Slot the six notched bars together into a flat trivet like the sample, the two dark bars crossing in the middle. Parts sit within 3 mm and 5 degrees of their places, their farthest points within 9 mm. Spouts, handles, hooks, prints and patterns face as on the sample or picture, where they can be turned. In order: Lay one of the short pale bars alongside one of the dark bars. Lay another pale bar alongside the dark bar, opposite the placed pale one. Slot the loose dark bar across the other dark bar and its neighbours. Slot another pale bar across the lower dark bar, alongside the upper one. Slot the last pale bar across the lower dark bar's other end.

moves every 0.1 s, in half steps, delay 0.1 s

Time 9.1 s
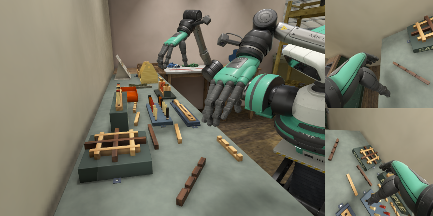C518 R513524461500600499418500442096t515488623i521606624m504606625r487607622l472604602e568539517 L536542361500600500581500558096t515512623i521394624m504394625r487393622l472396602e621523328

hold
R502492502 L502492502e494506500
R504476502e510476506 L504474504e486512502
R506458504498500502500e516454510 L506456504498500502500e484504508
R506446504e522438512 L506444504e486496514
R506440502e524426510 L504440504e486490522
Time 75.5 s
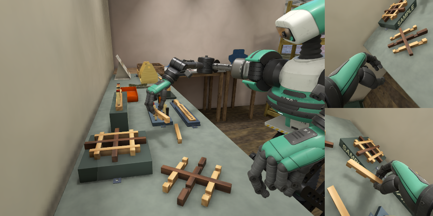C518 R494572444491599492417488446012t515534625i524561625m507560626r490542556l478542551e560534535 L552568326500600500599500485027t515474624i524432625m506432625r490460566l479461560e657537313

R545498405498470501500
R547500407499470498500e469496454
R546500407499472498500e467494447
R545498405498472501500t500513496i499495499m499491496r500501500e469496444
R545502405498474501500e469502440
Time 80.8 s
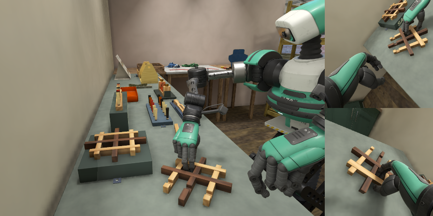C518 R522598388502599489461491408028t515525625i524569625m507568626r490542559l478540552e544544499 L552568326500600500599500485027t515474624i524432625m506432625r490460566l479461560e657537313

Rr500498506l501498504
Rr500500504l500499505
R500496500t500501500r500501503
R500478500r500500502
R501456504500502500500e499474504
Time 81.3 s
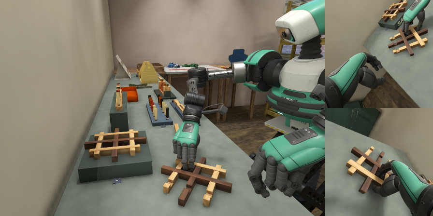C518 R521596388502599489461491408029t515525625i524569625m507569626r490541565l478539559e544544499 L552568326500600500599500485027t515474624i524432625m506432625r490460566l479461560e657537313

R501438518500506500500r500499501
R498432538502512499500
R496448561502522499500
R492468579502532501500
R493486583504536501500
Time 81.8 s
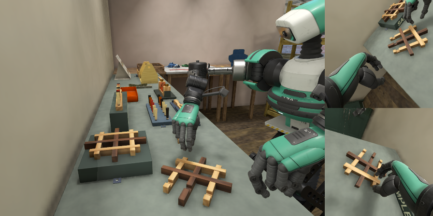C518 R521583398500599490450491414029t515525625i524569625m507569626r490540566l478539559e545537506 L552568326500600500599500485027t515474624i524432625m506432625r490460566l479461560e657537313

R494494578504538499500
R495498574504538499500e519488549
R494498570504538499500
R493500568506538498500
R493498566504536499500
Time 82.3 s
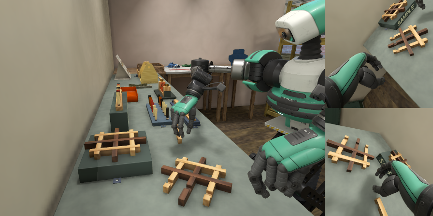C518 R519582418498600493424494436029t515525625i524569625m507569626r490540566l478539559e551535521 L552568326500600500599500485027t515474624i524432625m506432625r490460566l479461560e657537313

R495500566504536499500
R495500568503538497500
R495500568503538497500
R494500570503536497500
R493500574505536497500e525492533
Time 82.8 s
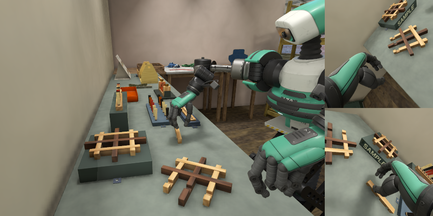C518 R517582436498600496406497465029t515525625i524569625m507569626r490540566l478539559e556535531 L552568326500600500599500485027t515474624i524432625m506432625r490460566l479461560e657537313

R494502578505536497500
R493502576503534497500
R494508572503528497500
R494512553502520499500
R498518532502510499500
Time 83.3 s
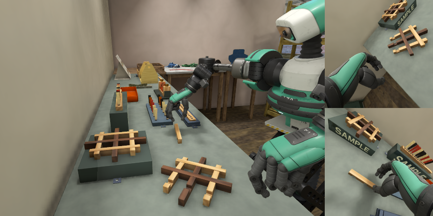C518 R515583456500600499400500494029t515525625i524569625m507569626r490540566l478539559e564535540 L552568326500600500599500485027t515474624i524432625m506432625r490460566l479461560e657537313

R500512515
hold
R500500500500500500500
hold
R500502500
R499512498
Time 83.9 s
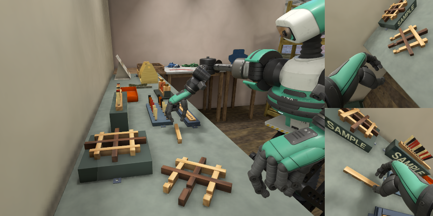C518 R515585458500600500400500497029t515525625i524569625m507569626r490540566l478539559e566535542 L552568326500600500599500485027t515474624i524432625m506432625r490460566l479461560e657537313

R501526498500502500500
R501534498
R500534500
R500532500
R502530499
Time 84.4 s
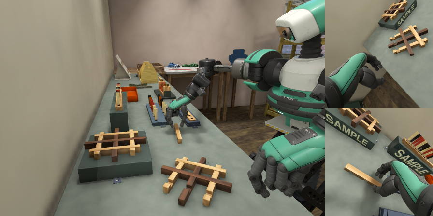C518 R515593458500600500400500498029t515525625i524569625m507569626r490540566l478539559e566537541 L552568326500600500599500485027t515474624i524432625m506432625r490460566l479461560e657537313

R500524500
R500518500
hold
hold
hold
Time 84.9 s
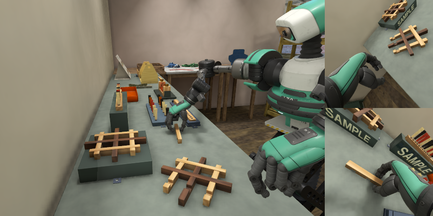C518 R515597458500600500400500497029t515525625i524569625m507569626r490540566l478539559e565538541 L552568326500600500599500485027t515474624i524432625m506432625r490460566l479461560e657537313

Rt500506499i500496500m500494499
hold
Rt500506500i499496500m500494500
Ri499495500m500495500
Rt500502500m500496500
Rt500504500i500496500m500495500
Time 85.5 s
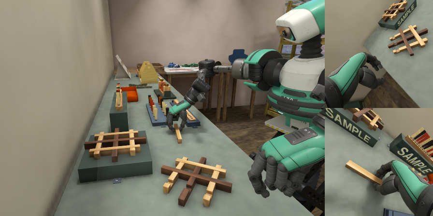C518 R515597458500600500400500497015t515531625i523562625m507561625r490540566l478539559e565538541 L552568326500600500599500485027t515474624i524432625m506432625r490460566l479461560e657537313

Rt500500499i500495500m499500500
hold
Rt500502499i501500500m500498499
Rt501508499i500499499m500496499
Rt501513497i499497498m500493498r500500497l501501498
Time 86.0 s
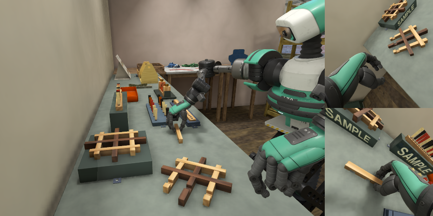C518 R515597458500600500400500497014t515531624i524560625m506560625r490540566l478539559e565538541 L552568326500600500599500485027t515474624i524432625m506432625r490460566l479461560e657537313

Rt502515496i499495498m500493497l501501497
Rt501513496i499494498r500500497
Rr500500497l501500497
Rr500500497
Rm499493497l500500498
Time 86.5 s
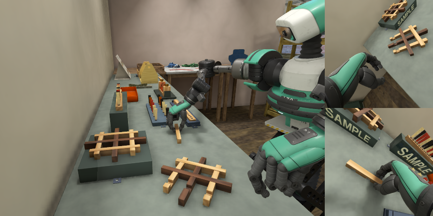C518 R515597458500600500400500497012t515533624i524560625m507559625r490540561l479539555e565538541 L552568326500600500599500485027t515474624i524432625m506432625r490460566l479461560e657537313

Rr500500497l500500498
R500490500
R502470499r500501497l500501498
R501446498
R500424492500498500500
